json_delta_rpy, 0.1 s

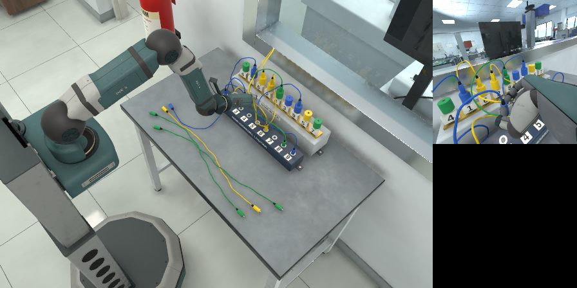R 715 -71 948, 66 43 -62, 58 -81 6, 3, tips 17 34 106, 18 58 108, 6 45 63. Base. Camera -70 -766 2125, 38 42 -82, 73 -68 -1

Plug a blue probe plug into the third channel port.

{"arm": {"position": {"x": 1.8, "y": 5.7, "z": -15.7}, "rotation": {"roll": 1.6, "pitch": -0.3, "yaw": -0.2}, "grip": 0.00}}
